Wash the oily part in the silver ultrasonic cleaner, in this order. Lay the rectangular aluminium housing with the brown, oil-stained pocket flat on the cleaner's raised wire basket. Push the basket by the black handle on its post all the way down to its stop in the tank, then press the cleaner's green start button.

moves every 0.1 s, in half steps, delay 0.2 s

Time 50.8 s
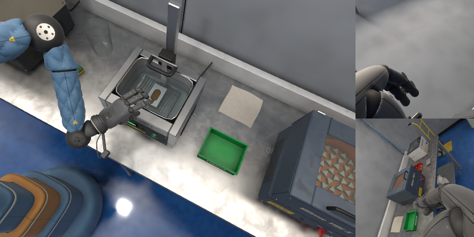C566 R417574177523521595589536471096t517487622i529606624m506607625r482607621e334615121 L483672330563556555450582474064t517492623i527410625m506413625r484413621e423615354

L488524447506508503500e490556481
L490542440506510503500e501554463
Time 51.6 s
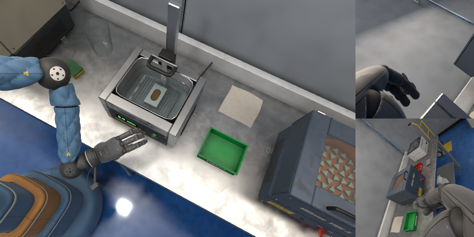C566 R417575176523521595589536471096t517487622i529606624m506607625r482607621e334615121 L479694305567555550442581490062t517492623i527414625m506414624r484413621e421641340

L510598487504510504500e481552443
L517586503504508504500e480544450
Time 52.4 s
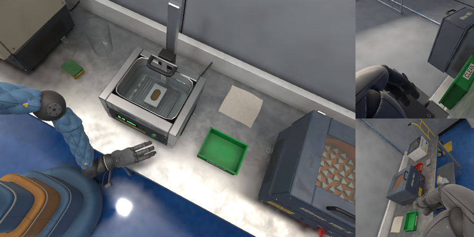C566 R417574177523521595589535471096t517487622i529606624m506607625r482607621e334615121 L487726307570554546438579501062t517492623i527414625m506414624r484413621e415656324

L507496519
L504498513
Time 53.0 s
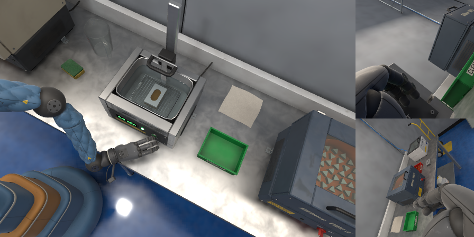C566 R416575176523521595589535471096t517487622i529606624m506607625r482607621e334615121 L489726311570554546438579501062t517492623i527414625m506414624r484415621e415655326

L479496470t500503500i500498500m500498500r500495500
L467482446t500508500i501492500m500492500r499489500e509496486
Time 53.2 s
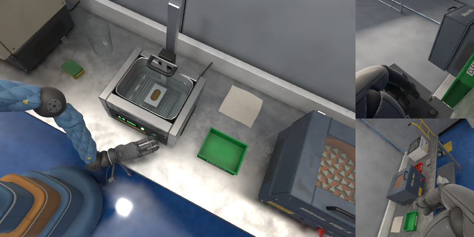C566 R417575176523521595589535471096t517487622i529606624m506607625r482607621e334615121 L489726311570554546439579501062t517492623i527414625m506414624r484415621e415655326

L462466428497500500500t500513500i501487500m500487500r499487500
L463454427t500516499i501485499m500483500r499488500
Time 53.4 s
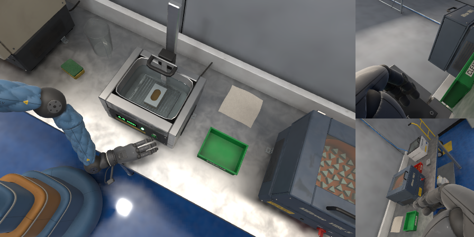C566 R417575177523521595589536471096t517487622i529606624m506607625r482607621e334615121 L488726309570554547438579501063t517493623i527414625m506414624r484413621e414656325

L467450437t500513499i501488499m500486500r499489500
L476458454i501493499r499492500
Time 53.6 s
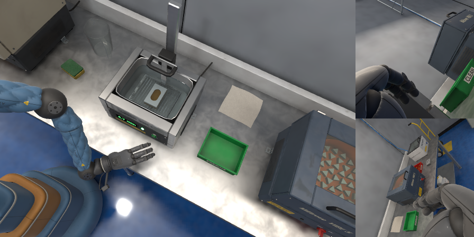C566 R417574177523521595589535471096t517487622i529606624m506607625r482607621e334615121 L484722301570555546438579500077t517500624i528406625m506407625r483405621e416655324

L484472469t500503499i500497499
L490486484
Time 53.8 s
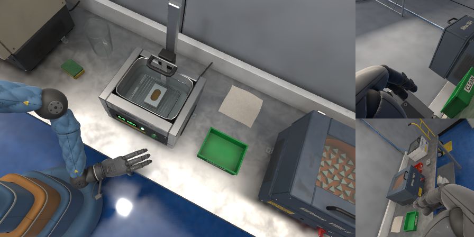C566 R417574176523521595589535471096t517487622i529606624m506607625r482607621e334615121 L480717294570555546438579500096t517510623i529397624m506396625r482398621e417654324

L496494496
hold
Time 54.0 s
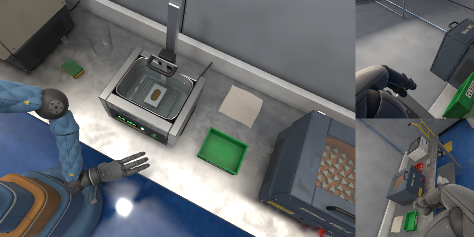C566 R417574176523521595589535471096t517487622i529606624m506607625r482607621e334615121 L478714290570555546438579500096t517513622i529394624m506393625r482393621e418653323

hold
hold
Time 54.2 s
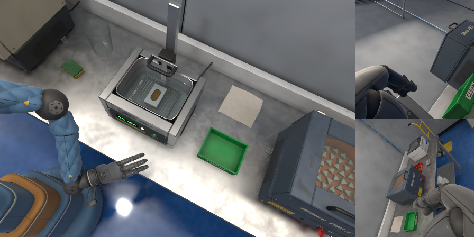C566 R417574176523521595589535471096t517487622i529606623m506607625r482607621e334615121 L478714289570555546438579500096t517513622i529398625m506393625r482393621e418653323

hold
hold
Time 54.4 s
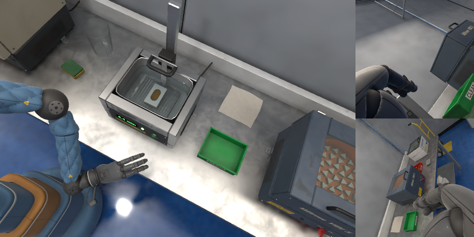C566 R417574176523521595589535471096t517487622i529606624m506607625r482607621e334615121 L478714289570555546438579500096t517513622i529398625m506393625r482393621e418653323

L500500503
hold
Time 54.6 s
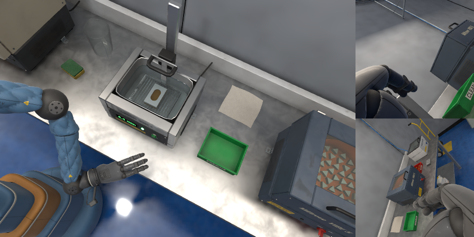C566 R417574176523521595589535471096t517487622i529606624m506607625r482607621e334615121 L478714289570555546438579500096t517513622i529398625m506393625r482393621e418653323

hold
hold
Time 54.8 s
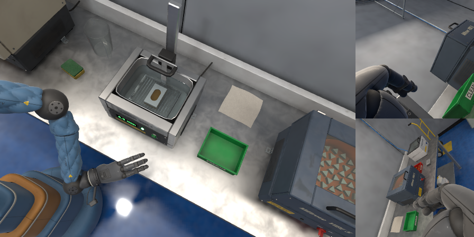C566 R417574176523521595589535471096t517487622i529606624m506607625r482607621e334615121 L478714289570555546438579500096t517513622i529398625m506393625r482393621e418653323

hold
hold
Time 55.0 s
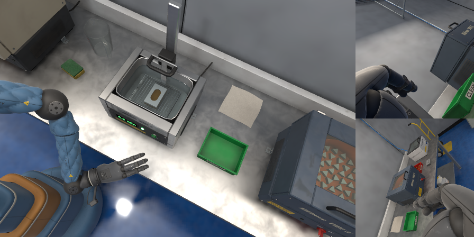C566 R417574176523521595589535471096t517487622i529606624m506607625r482607621e334615121 L478714289570555546438579500096t517513622i529398625m506393625r482393621e418653323

hold
hold
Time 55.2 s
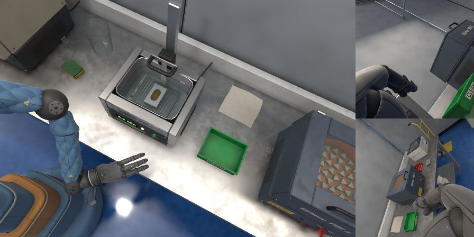C566 R417574176523521595589535471096t517487622i529606624m506607625r482607621e334615121 L478714289570555546438579500096t517513622i529398625m506393625r482393621e418653323

hold
hold
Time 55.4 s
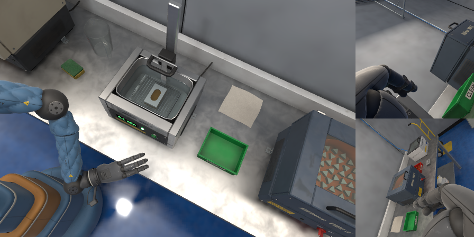C566 R417574176523521595589535471096t517487622i529606624m506607625r482607621e334615121 L478714289570555546438579500096t517513622i529398625m506393625r482393621e418653323

hold
hold
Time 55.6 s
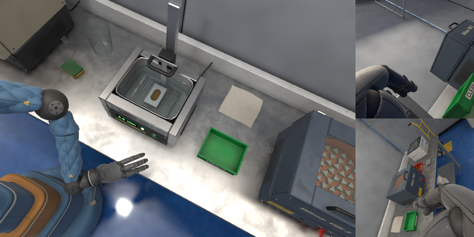C566 R417574176523521595589535471096t517487622i529606624m506607625r482607621e334615121 L478714289570555546438579500096t517513622i529398625m506393625r482393621e418653323

hold
hold
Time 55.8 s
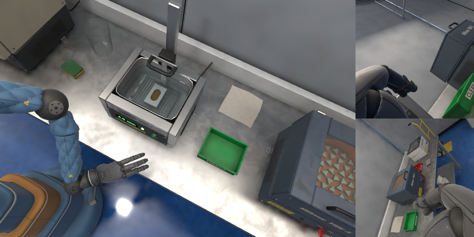C566 R417574176523521595589535471096t517487622i529606624m506607625r482607621e334615121 L478714289570555546438579500096t517513622i529398625m506393625r482393621e418653323

hold
hold
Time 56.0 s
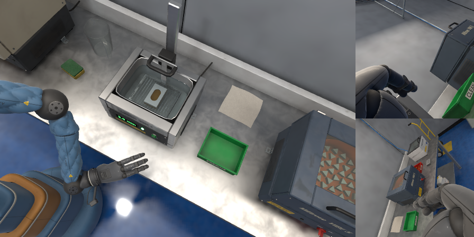C566 R417574176523521595589535471096t517487622i529606624m506607625r482607621e334615121 L478714289570555546438579500096t517513622i529398625m506393625r482393621e418653323

hold
hold
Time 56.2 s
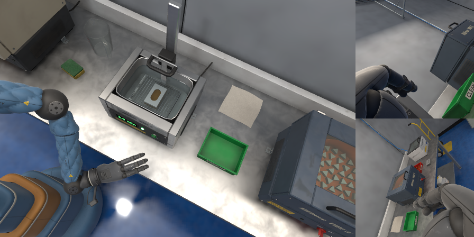C566 R417574176523521595589535471096t517487622i529606624m506607625r482607621e334615121 L478714289570555546438579500096t517513622i529398625m506393625r482393621e418653323

done
